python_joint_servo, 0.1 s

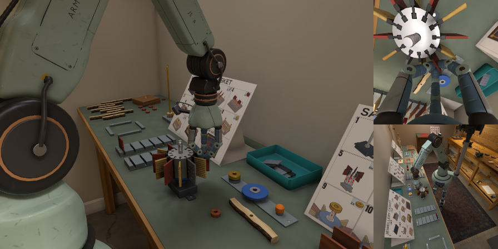R joints 35 21 118 12 35 11, 342 -237 119, 3 3 -100, 57 -82 0, 4, tips 0 -9 146, 12 6 147, -8 3 146. Torso joints 274. Base. Camera -334 -258 455, 93 9 -34, 9 -100 -3
arm.servo_j([0.610, 0.370, 2.053, 0.213, 0.604, 0.188])
arm.gripper.move(0.004)
arm.move_thumb(0.000, -0.009, 0.146)
arm.move_index(0.012, 0.006, 0.147)
arm.move_middle(-0.008, 0.003, 0.146)
torso.move(0.274)
base.move(0.000, 0.000, 0.000)

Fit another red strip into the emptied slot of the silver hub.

arm.gripper.move(0.009)
arm.move_thumb(0.000, -0.012, 0.145)
arm.move_index(0.014, 0.008, 0.146)
arm.move_middle(-0.009, 0.004, 0.146)
